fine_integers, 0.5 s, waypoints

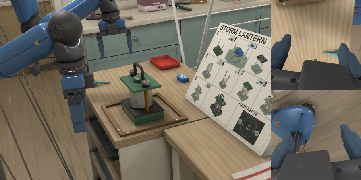R 312 -334 160, 1 0 -100, 0 -100 1, 94. L 424 120 178, 5 -1 -100, -100 6 -5, 94. Base. Camera 404 -1068 539, 6 91 -40, 99 -10 -8
31198,-33398,16026,31366,39,165,9400,42449,12031,17767,-21355,22635,-738,9400,0,0,0

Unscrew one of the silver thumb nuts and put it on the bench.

31195,-33394,16027,31369,40,165,9400,47074,3847,18331,-14132,27924,-235,9400,3,-12,-1
